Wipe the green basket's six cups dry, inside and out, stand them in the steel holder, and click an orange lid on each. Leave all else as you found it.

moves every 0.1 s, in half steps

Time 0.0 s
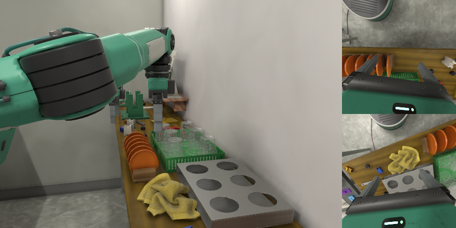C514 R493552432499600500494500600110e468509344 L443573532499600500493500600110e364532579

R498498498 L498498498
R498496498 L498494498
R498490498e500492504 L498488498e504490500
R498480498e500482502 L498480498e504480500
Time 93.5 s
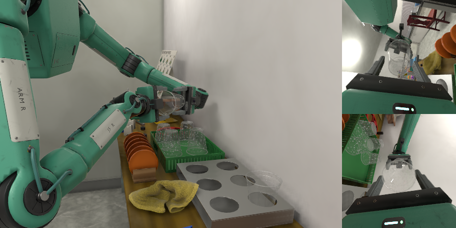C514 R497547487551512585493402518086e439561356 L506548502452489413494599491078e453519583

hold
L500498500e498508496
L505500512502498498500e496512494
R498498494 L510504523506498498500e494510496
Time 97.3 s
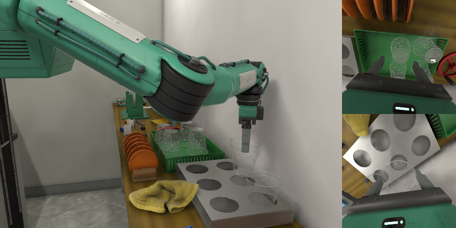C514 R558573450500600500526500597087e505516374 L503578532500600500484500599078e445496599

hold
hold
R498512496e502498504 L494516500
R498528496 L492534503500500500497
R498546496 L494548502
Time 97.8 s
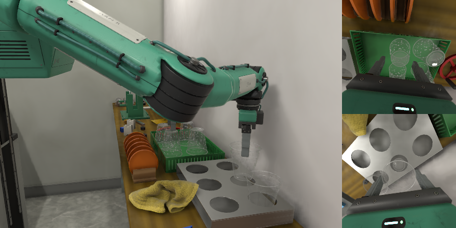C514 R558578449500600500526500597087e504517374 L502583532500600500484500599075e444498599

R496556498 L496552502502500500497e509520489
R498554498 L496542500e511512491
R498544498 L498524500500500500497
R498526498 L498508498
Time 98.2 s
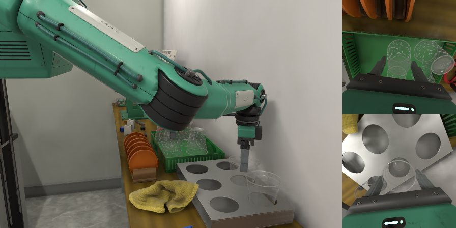C514 R558589449500600500526500597087e502521376 L502591533500600500484500599069e446501597

R498510498500500500518 L498500498500500500497
hold
R498502498 L500498498500500500497
hold
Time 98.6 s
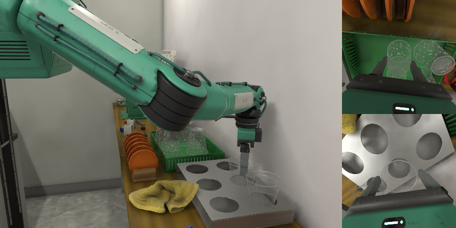C514 R558590449500600500526500597105e502522377 L502591533500600500484500599064e446501597

L498498498500500498497
hold
R498494496
R498482496 L498498498500500500497
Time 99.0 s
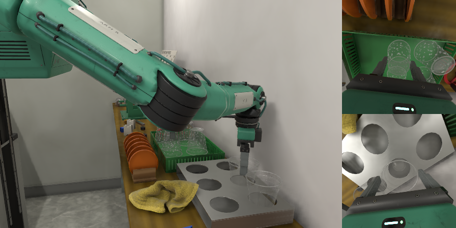C514 R558589449500600500526500597105e502522377 L502591533500600500484500599062e445501597

R496466498500500500497
R488444497500498500500
R473430494502494500497 L498498498500500500497
R443452486502490500500e497492456
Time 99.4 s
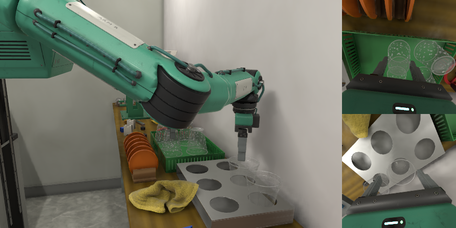C514 R555579449500600500524500597098e503519372 L502592533500600499484501599060e445501597

R414486482500484500497e486506449
R404504479500482500500e478516449
R402508479500482500497e475518454 L498494498
R402508479500482502500e475516458 L500478498502500500497
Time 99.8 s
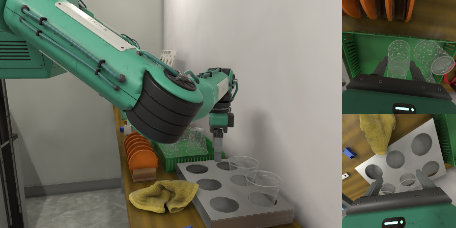C514 R533578445501600500510500600092e498522360 L502591533500600500484500599059e445501597

R402508481500480502497e475514460 L500458498
R402510479500480500500e475514464 L498428498500500500500
R402508479500482500497e475512466 L498404498
R402508481500482502500 L498392498
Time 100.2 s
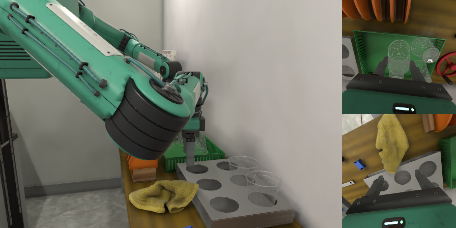C514 R512580441501600501495499600086e492525351 L502574533500600500484500599059e444495600

R410506482500484500497 L498398498
R433506485498488500500 L500422498
R459502491500492502497 L500448498
R480502495500496502500 L498474498
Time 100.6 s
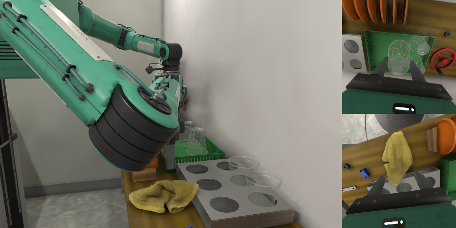C514 R499581438500600501487499599080e488527347 L502558533500600500484500599059e442489602

R494500498500498500497
hold
R498498498500500500497
R498498498 L498498498
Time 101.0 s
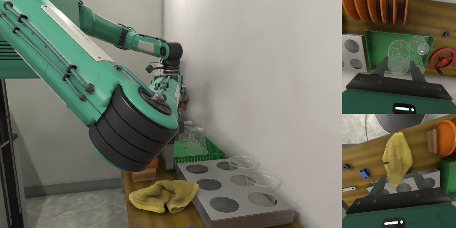C514 R499581438500600500486500599074e488527346 L502558533500600500484500599059e442488602

R498498498500500500497
hold
R500498498500500500497
hold
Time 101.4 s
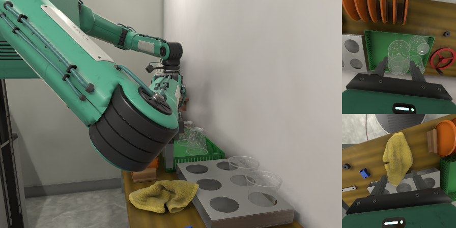C514 R499581438500600500486500599068e488527346 L502558533500600500484500599059e442488602

R498498498500500500497
hold
R498506498500500500489
R498520498
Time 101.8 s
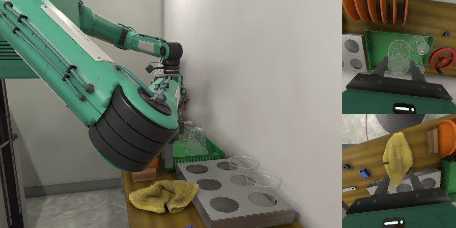C514 R499582438500600500486500599054e488527347 L502558533500600500484500599059e442488602

R498542498
R498568498
R498580498e484522507
R498574498e486518507
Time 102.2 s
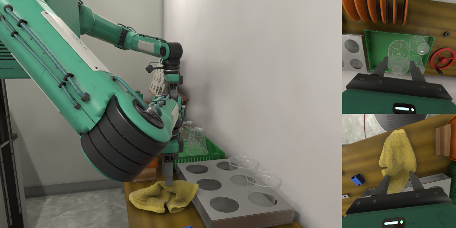C514 R499597438500600500486500599054e485531347 L502558533500600500484500599059e442488602

R500564500e487518509
R498558500e487518509
R498548498e490516507
R498532496
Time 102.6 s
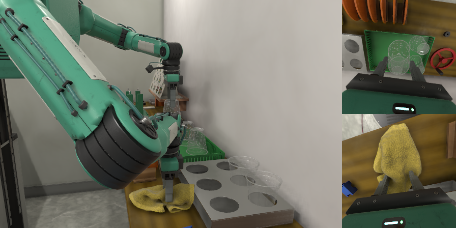C514 R499609438500600500486500599054e482535349 L502558533500600500484500599059e442488602

R498518498
hold
hold
R498504498500500500490
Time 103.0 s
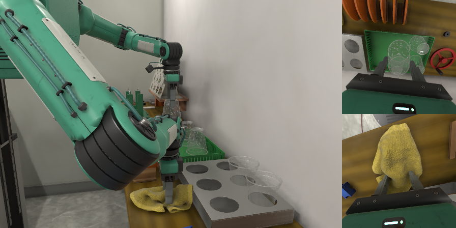C514 R499610438500600500486500599054e482536350 L502558533500600500484500599059e442488602

R498504498500500500490
R498502498502500500490
R498502498502500500490
R498502498502500500490
